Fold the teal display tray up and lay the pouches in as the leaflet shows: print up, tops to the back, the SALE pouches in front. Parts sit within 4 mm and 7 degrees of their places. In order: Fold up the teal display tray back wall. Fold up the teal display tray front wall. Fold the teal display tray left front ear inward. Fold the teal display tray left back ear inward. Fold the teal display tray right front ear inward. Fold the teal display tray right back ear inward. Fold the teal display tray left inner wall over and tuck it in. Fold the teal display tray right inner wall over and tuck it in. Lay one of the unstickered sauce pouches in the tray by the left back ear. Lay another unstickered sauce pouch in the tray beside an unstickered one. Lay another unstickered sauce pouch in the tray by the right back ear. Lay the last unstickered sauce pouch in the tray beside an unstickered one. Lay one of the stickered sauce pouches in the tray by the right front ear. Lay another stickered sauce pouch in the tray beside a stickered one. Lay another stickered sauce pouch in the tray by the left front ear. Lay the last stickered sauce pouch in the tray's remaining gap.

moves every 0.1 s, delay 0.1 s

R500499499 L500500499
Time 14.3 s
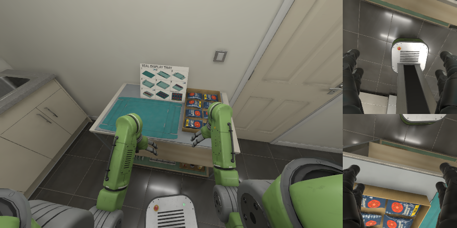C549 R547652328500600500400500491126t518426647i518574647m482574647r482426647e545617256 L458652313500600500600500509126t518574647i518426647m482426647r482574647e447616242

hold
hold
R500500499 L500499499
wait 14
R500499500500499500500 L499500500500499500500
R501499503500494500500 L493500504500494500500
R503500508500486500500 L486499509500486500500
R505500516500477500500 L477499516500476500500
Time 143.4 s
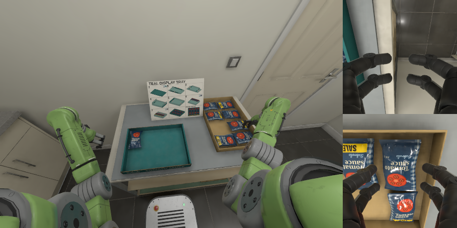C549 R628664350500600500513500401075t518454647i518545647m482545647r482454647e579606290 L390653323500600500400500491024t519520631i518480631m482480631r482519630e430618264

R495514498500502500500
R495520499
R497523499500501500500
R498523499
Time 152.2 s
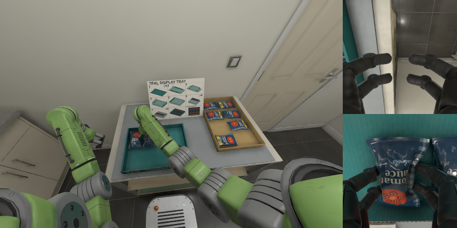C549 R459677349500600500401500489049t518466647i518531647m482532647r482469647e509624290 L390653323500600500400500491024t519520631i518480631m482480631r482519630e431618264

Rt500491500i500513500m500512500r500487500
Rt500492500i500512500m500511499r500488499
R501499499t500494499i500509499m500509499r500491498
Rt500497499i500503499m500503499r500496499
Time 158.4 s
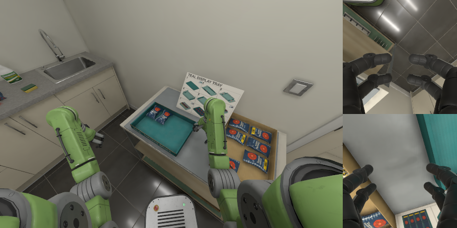C549 R550659343499600500448499586087t518449646i518551646m482551646r482448646e546624271 L390652323500600500400500491024t519520631i518480631m482480631r482519630e430618264

R569499487500525499500
R569499485500525499500
R569500486499525499500
R569500488499525499500
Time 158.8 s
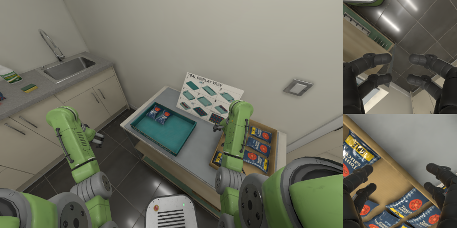C549 R578659338499600501482499598087t518449646i518551646m482551646r482448646e554624271 L390652323500600500400500491024t519520631i518480631m482480631r482519630e430618264

R569500490500525499500
R569500492500525499500
R567501492500525499500
R563502493500523499500
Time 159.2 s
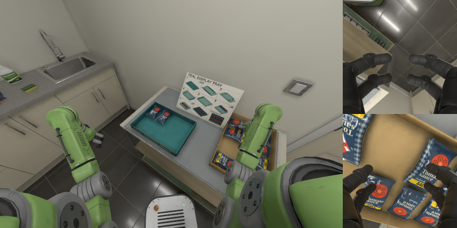C549 R607659334499600500519501598087t518449646i518551646m482551646r482448646e565624276 L390652323500600500400500491024t519520631i518480631m482480631r482519630e430618264

R557506493500521499500
R550508494501518498500
R538507495501514498500
R525504496501510499500
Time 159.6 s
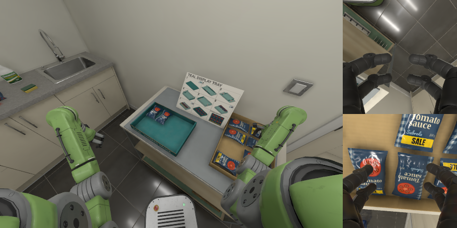C549 R631662331499600499548501588087t518449646i518551646m482551646r482448646e579625281 L390652323500600500400500491024t519520631i518480631m482480631r482519630e430618264

R512501498
hold
hold
R499499499500500499500
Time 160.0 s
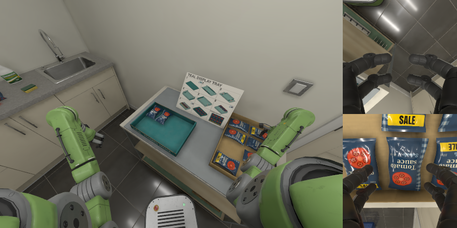C549 R638663331499600500555501583087t518449646i518551646m482551646r482448646e584625282 L390652323500600500400500491024t519520631i518480631m482480631r482519630e430618264

R500500499
R503503501500502499500
R506508504500504499500
R506515505500504500500
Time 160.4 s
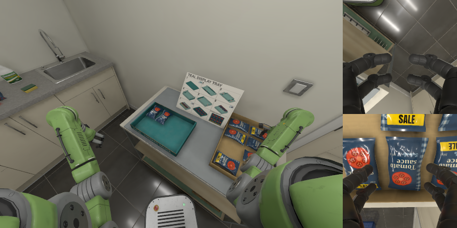C549 R639664331500600500556500583087t518449646i518551646m482551646r482448646e584625283 L390652323500600500400500491024t519520631i518480631m482480631r482519630e430618264

R505520504501504500500
R503522502
R501521500
R499516498
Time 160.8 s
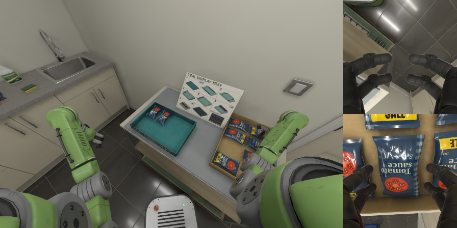C550 R641672333500600500561500580087t518449646i518551646m482551646r482448646e585627283 L390652323500600500400500491024t519520631i518480631m482480631r482519630e430618264

R499511498
R499505499500500499500
hold
hold
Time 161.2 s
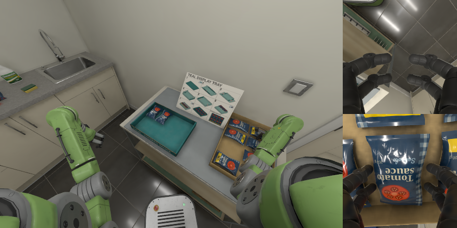C549 R641678333500600500561500580087t518449646i518551646m482551646r482448646e584629283 L390652323500600500400500491024t519520631i518480631m482480631r482519630e430618264

hold
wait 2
R498499498
hold
hold
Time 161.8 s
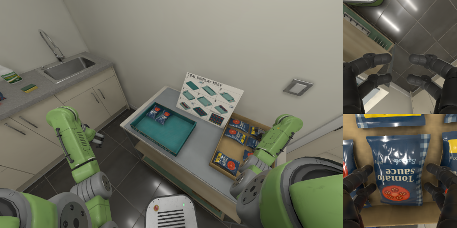C549 R641678333501600500561500580087t518449646i518551646m482551646r482448646e584629283 L390652323500600500400500491024t519520631i518480631m482480631r482519630e430618264

hold
Rt500507500i500494500m500494500r500506500
Rt500513500i500488500m500488500r500512500
Ri500487500m500487500r500512500
Ri500488500m500487500r500512500
Rt500505500i500489500m500488500r500512500
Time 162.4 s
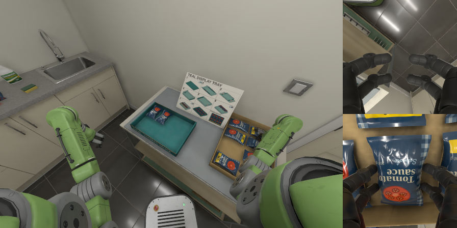C549 R641678333501600500561500580071t518457647i518544646m482545646r482456646e584629283 L390652323500600500400500491024t519520631i518480631m482480631r482519630e430618264

Rt500505500i500494500m500494500
Rt500506500i500499500m500499500r500501500
Rt500506499i500491499m500491499r500508499
Rt500511498i500482497m500482497r500517497
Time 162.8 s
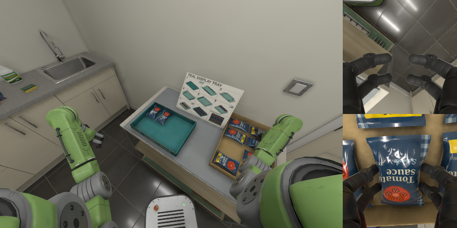C549 R641678333501600500561500580067t518459647i518542647m482543647r482458647e584629283 L390652323500600500400500491024t519520631i518480631m482480631r482519630e430618264

Rt500515498i500475496m500475496r500524496
Rt500515498i500477496m500476496r500523496
Rt500516498i500479496m500479496r500522496
R499499498t500516497i500481496m500481496r500519496
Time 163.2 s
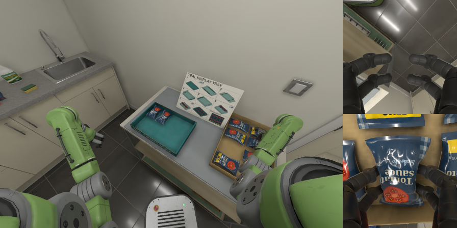C549 R641677333501600500561499580045t518467646i518528645m482529645r482471645e584629283 L390652323500600500400500491024t519520631i518480631m482480631r482519630e430618264

R500495499t500512498i500487497m500487497r500513497
R499485499t500508499i500491499m500491499r500508499
R498471499t500505500i500494500m500494500r500505500
R490464502500496500500t500504500i500496500m500496500r500503500
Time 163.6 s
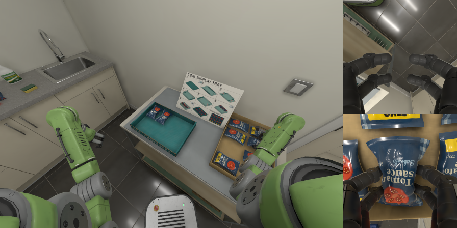C550 R640674333501600500561500580038t518472646i518526646m482526646r482474646e584629282 L390652323500600500400500491024t519520631i518480631m482480631r482519630e429618264

R477465506499491501500t500503499i500496499m500496499r500503499
R460474511498485501500t500503499i500496499m500496499r500503499
R446485516498479501500i500496499r500503499
R437493518497475502500i500496499m500496499
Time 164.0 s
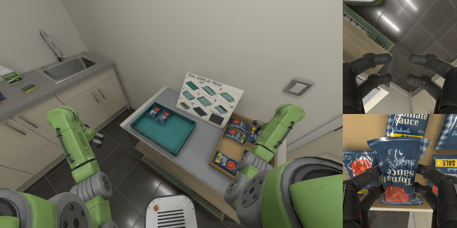C549 R629661336500600499547501588043t518469647i518528647m482529647r482471647e580625284 L390652323500600500400500491024t519520631i518480631m482480631r482519630e429618264

R434497519496474502500t500504500m500496500r500504500
R433499519496474501500i500496500r500504500
R433499519497474501500t500503500
R434499519497474501500i500496499m500495499r500504499
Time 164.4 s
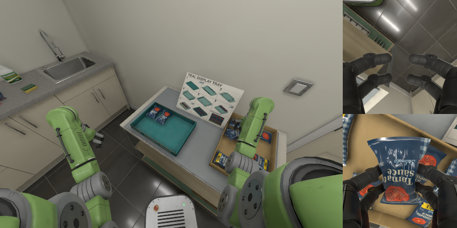C550 R601661345501600494511506599045t518469647i518530647m482531647r482470647e567623284 L390652323500600500400500491024t519520631i518480631m482480631r482519630e430618264

R434499519497475501500
R434500519497475501500
R434499519497474500500
R434499519498474500500
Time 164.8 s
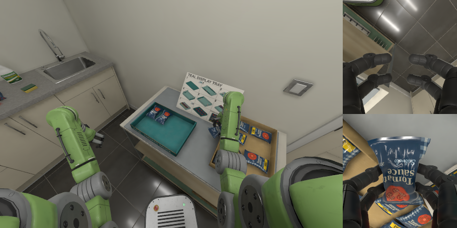C549 R574661353504599490473511596046t518469647i518531647m482532647r482469647e555621287 L390652323500600500400500491024t519520631i518480631m482480631r482519630e430618264

R435499519498475500500r500504499
R436500518498475500500
R436500518498475499500
R440503516498477499500
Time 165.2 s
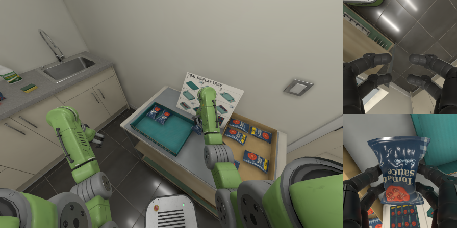C550 R546661362510599489440515579046t518469647i518531647m482532647r482469647e545618293 L390652323500600500400500491024t519520631i518480631m482480631r482519630e430618264

R446508515499479499500
R457510512500483500500
R471509507500488500500
R484506503500493501500
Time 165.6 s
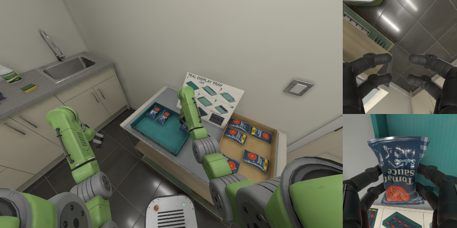C550 R525665368515598489421518558046t518469647i518531647m482532647r482469647e534618300 L390653323500600500400500491024t519520631i518480631m482480631r482519630e431618263

R495502501
hold
Re502477496
Re501477496
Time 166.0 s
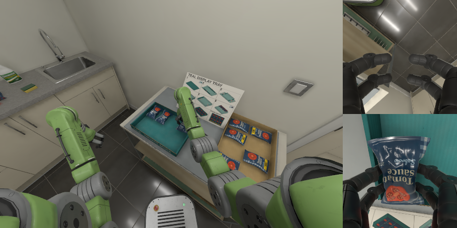C550 R522666369515598490418518555046t518469647i518531647m482532647r482469647e532618301 L390652323500600500400500491024t519520631i518480631m482480631r482519630e430618263

hold
hold
R502499499
hold
hold
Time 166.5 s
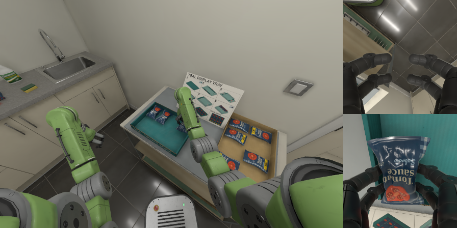C550 R523666369515598490418518555046t518469647i518531647m482532647r482469647e532618301 L390653323500600500400500491024t519520631i518480631m482480631r482519630e430618263

hold
R499505499
R498512500
R498519500
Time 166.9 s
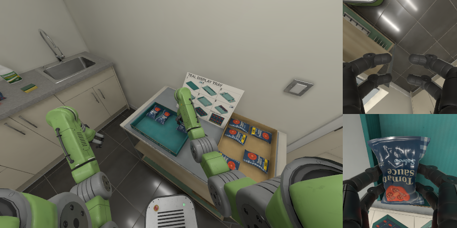C550 R522668369515598490419518555046t518469647i518531647m482532647r482469647e532619301 L390652323500600500400500491024t519520631i518480631m482480631r482519630e430618263

R498520500501500500500
R499516499
R500509499
R501503499
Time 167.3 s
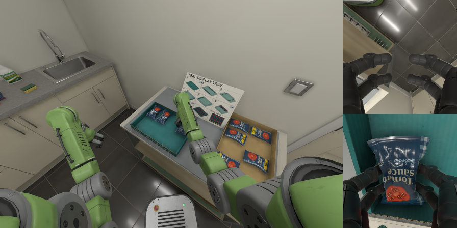C550 R521676369515598490419518555046t518469647i518530647m482531647r482469647e531623301 L390653323500600500400500491024t519520631i518480631m482480631r482519630e430618263

hold
hold
R501501499
Ri500497500r500504499
R500501499499500499500t500500499i500501500m500501500r500500499
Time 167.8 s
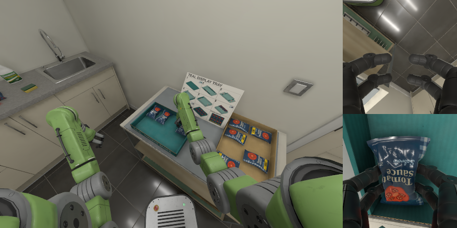C549 R521676370514598491418517555045t518468647i518529646m482531647r482469647e532623301 L390653323500600500400500491024t519520631i518480631m482480631r482519630e430618264

R500500500498500497500t500493499i500509500m500508500r500492499
R499500500497500496500t500489499i500514500m500513500r500488499
R498498501497500495500t500490500i500513500m500512500r500489500
R497493501497500494500t500492500i500510500m500509500r500492500
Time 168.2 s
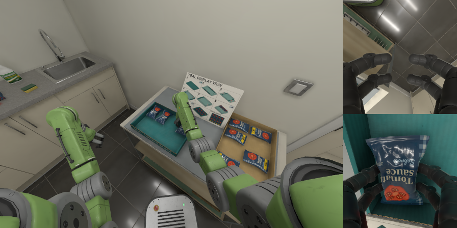C549 R521676370517598488419521555060t518461647i518537646m482538647r482461647e530621303 L390652323500600500400500491024t519520631i518480631m482480631r482519630e430618264

R497485501497500495500t500497500i500504500m500504500r500495500
R504474500499497498500i500501500m500501500r500499500
R514466497501493501500t500501500i500499500m500499500r500501500
R533470490501487503500t500501500
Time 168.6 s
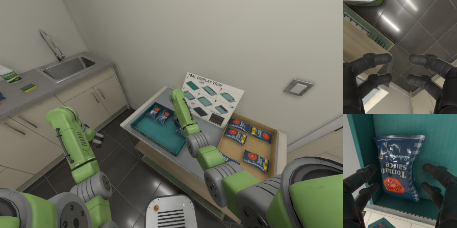C550 R521670370524596485420528552075t518454647i518545647m482546647r482454647e528616305 L390653323500600500400500491024t519520631i518480631m482480631r482519630e431618263

R552478485501480503500
R564488482501476504500
R568495481500475504500
R569499481500475503500
